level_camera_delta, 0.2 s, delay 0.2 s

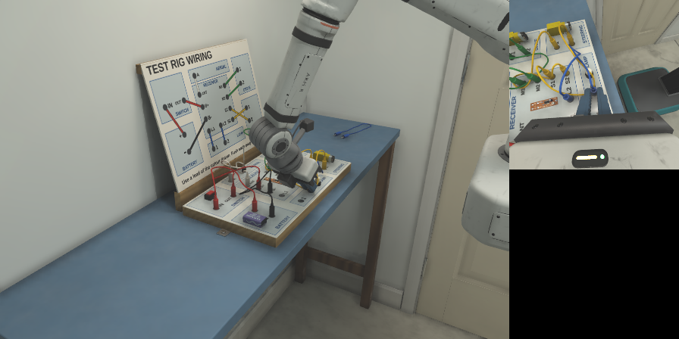R 131 478 926, 45 75 49, 75 -1 -66, 11. Base. Camera 1346, 0 43 90, 100 0 0

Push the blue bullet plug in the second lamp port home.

R500487500500500500489 B500500500
